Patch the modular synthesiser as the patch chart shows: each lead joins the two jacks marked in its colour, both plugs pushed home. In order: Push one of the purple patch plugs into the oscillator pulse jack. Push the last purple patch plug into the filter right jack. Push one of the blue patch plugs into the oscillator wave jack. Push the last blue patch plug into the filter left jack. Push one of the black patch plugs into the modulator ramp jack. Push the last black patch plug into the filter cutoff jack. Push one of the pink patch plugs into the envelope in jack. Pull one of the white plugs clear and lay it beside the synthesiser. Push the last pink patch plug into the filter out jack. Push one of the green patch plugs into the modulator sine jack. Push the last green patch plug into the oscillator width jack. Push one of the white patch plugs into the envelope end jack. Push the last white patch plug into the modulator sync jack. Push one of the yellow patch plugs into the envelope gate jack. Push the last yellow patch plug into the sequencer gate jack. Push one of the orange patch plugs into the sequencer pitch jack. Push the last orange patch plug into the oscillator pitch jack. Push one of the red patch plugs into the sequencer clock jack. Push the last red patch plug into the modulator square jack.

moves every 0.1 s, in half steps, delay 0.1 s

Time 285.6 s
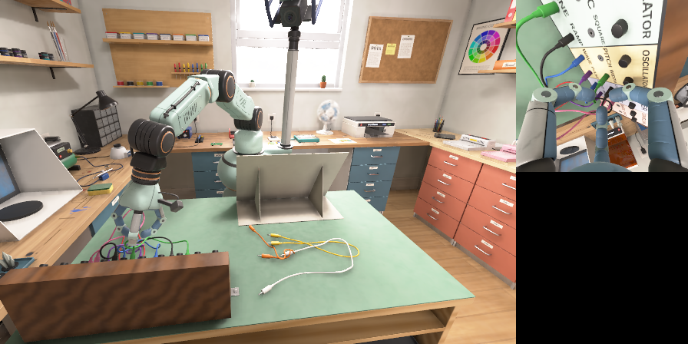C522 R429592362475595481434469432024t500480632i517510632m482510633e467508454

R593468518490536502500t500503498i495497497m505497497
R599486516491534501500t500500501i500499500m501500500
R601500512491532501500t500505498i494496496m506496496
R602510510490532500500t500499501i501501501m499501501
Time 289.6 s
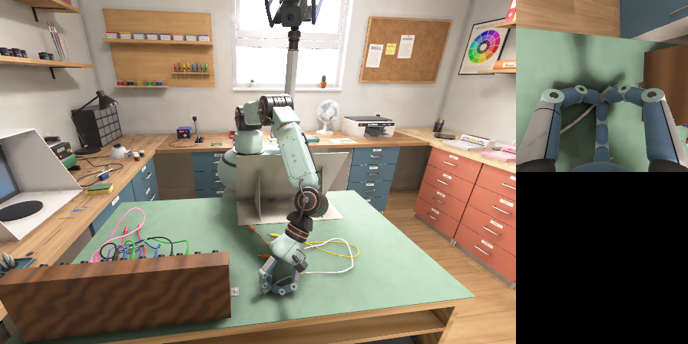C522 R511631360456583466414472543010t500488634i513507633m489506634e515528448

Rt500503497i494497497m504497496
hold
Ri497498499
hold
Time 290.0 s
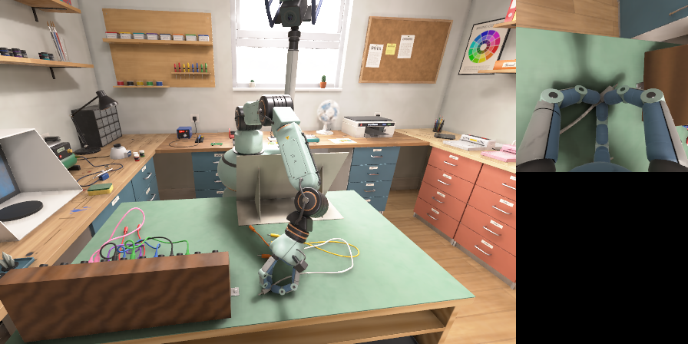C522 R510631360456583466414472543008t500488633i510506631m490506633e515528448

hold
R500488500498500501500
R501466502
R509438503500494500500t500503498i497498498m504497497
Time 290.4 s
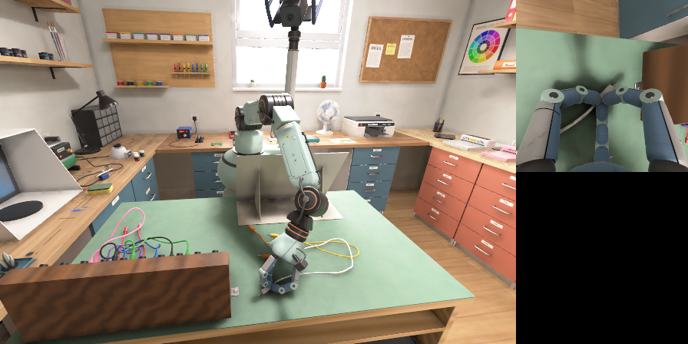C522 R510629360456583465414472543006t500489632i509505631m491506632e515528448

R520418508503488501500i498499499
R530406511504482502500
R536402514506480501500
R543400516506478501500
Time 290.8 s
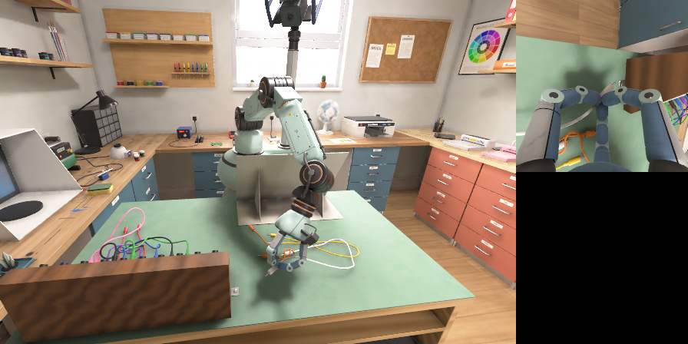C522 R515611362459583462410471533005t500489632i508504630m491506632e516514453

R545402520504478502500i498499500m505497497
R548402520504478502500t500504498i498499499m505496496
R550402519501476502500i497499499
R550404519500476500500
